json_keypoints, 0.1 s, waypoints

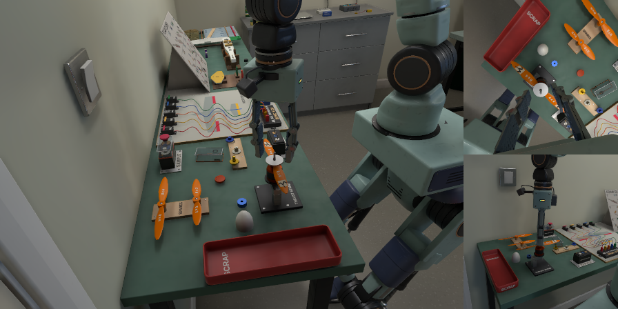R 387 47 141, -1 0 -100, 80 -61 -1, 52. Camera 567 540 494, -15 -81 -57, -97 23 -8
{"arm": {"points": [387.7, 47.0, 260.6, 358.0, 69.2, 140.9, 415.3, 25.6, 140.3]}}

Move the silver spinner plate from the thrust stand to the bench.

{"arm": {"points": [387.5, 47.2, 253.6, 358.0, 69.3, 133.9, 415.3, 25.6, 133.4]}}
